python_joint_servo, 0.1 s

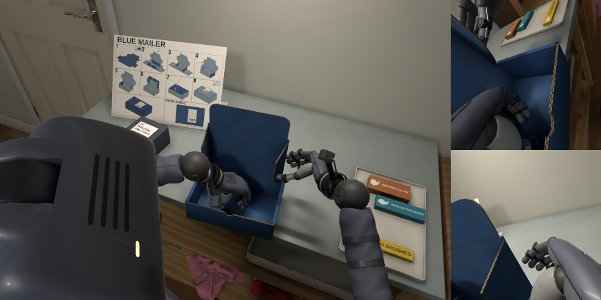R joints 33 31 -24 100 61 -53 51, 611 -98 947, 6 85 -53, 100 -7 1, 62, tips 15 3 123, 21 80 125, 4 80 126, -12 82 122, -27 85 109. L joints 52 29 -66 103 47 -65 20, 516 12 818, -1 0 -100, -69 72 1, 31, tips 15 -24 124, 21 -72 125, 4 -69 125, -12 -69 122, -28 -72 109. Torso joints 644. Base. Camera -27 -184 1601, 67 28 -69, 40 -92 1
right.servo_j([0.571, 0.542, -0.417, 1.746, 1.068, -0.928, 0.897])
right.gripper.move(0.062)
right.move_thumb(0.015, 0.003, 0.123)
right.move_index(0.021, 0.080, 0.125)
right.move_middle(0.004, 0.080, 0.126)
right.move_ring(-0.012, 0.082, 0.122)
right.move_little(-0.027, 0.085, 0.109)
left.servo_j([0.912, 0.499, -1.151, 1.799, 0.820, -1.142, 0.351])
left.gripper.move(0.031)
left.move_thumb(0.015, -0.024, 0.124)
left.move_index(0.021, -0.072, 0.125)
left.move_middle(0.004, -0.069, 0.125)
left.move_ring(-0.012, -0.069, 0.122)
left.move_little(-0.028, -0.072, 0.109)
torso.move(0.644)
base.move(0.000, 0.000, 0.000)

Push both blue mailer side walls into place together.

right.servo_j([0.555, 0.585, -0.379, 1.733, 1.118, -0.925, 0.871])
right.gripper.move(0.055)
right.move_thumb(0.015, 0.011, 0.124)
right.move_index(0.021, 0.080, 0.126)
right.move_ring(-0.012, 0.081, 0.122)
right.move_little(-0.027, 0.084, 0.109)
left.servo_j([0.908, 0.488, -1.168, 1.770, 0.820, -1.153, 0.344])
left.gripper.move(0.034)
left.move_thumb(0.015, -0.025, 0.124)
left.move_index(0.021, -0.076, 0.127)
left.move_ring(-0.012, -0.070, 0.122)
left.move_little(-0.028, -0.071, 0.109)
